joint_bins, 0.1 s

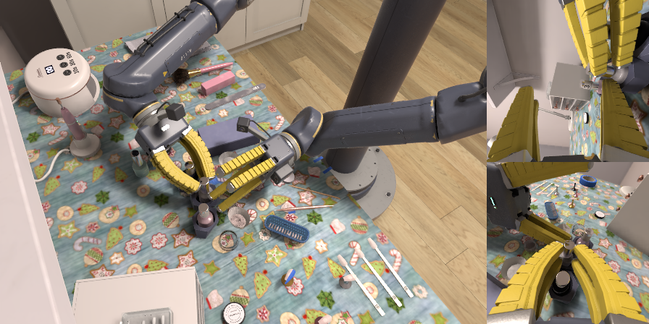R joints 47 9 -14 37 106 -94 -67, 744 -99 55, 11 86 -50, 99 -10 5, 15. L joints 59 9 -110 69 -20 -77 73, 758 -42 98, 97 -22 2, -4 -26 -97, 105. Camera 976 173 646, -45 -33 -83, -61 79 2

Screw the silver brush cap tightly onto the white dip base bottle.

128 128 128 129 128 128 129 69 128 128 128 128 128 128 128 252
